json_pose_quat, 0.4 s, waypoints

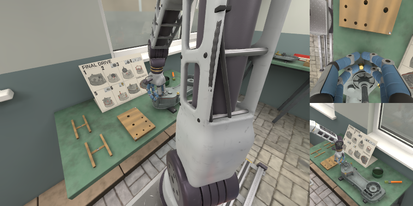R 683 -180 123, 0 3 -100, 98 20 1, 2, tips 18 -10 145, 18 8 144, -18 12 146, -18 -13 146. Base. Head -39 40. Camera 303 136 490, 59 -48 -64, -63 -77 0
{"arm": {"position": [0.683, -0.180, 0.123], "rotation": [0.009, -0.634, -0.773, -0.013], "gripper": 0.002, "thumb": [0.018, -0.010, 0.145], "index": [0.018, 0.008, 0.144], "middle": [-0.018, 0.012, 0.146], "ring": [-0.018, -0.013, 0.146]}, "base": [0.000, 0.000, 0.000], "head": [-0.685, 0.699]}

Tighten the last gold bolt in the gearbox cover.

{"arm": {"position": [0.697, -0.184, 0.124], "rotation": [-0.013, -0.902, -0.429, -0.042], "gripper": 0.000, "thumb": [0.018, 0.001, 0.140], "index": [0.018, -0.006, 0.138], "middle": [-0.018, -0.006, 0.137], "ring": [-0.018, 0.006, 0.138]}}
